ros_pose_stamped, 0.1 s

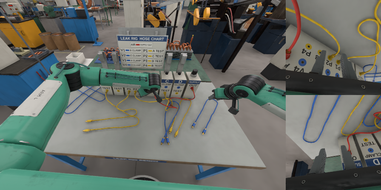R 579 -382 1014, 51 0 -86, 0 100 0, 35. L 643 35 947, 40 27 -88, -56 83 0, 34. Base. Camera 136 3 1461, 70 5 -71, 7 -100 0
right_pose: {position: {x: 0.5789, y: -0.3818, z: 1.0136}, orientation: {x: 0.000, y: 0.965, z: 0.002, w: 0.262}}
right_gripper: {position: 0.0346}
left_pose: {position: {x: 0.6425, y: 0.0347, z: 0.9473}, orientation: {x: -0.284, y: 0.926, z: 0.072, w: 0.239}}
left_gripper: {position: 0.0336}
base: {forward: 0.0000, left: 0.0000, turn_left: 0.000}

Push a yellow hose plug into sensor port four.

right_pose: {position: {x: 0.5793, y: -0.3821, z: 1.0142}, orientation: {x: 0.000, y: 0.965, z: 0.001, w: 0.263}}
left_pose: {position: {x: 0.6167, y: 0.0947, z: 0.9387}, orientation: {x: -0.382, y: 0.890, z: 0.101, w: 0.227}}
base: {forward: 0.0001, left: 0.0000, turn_left: 0.000}
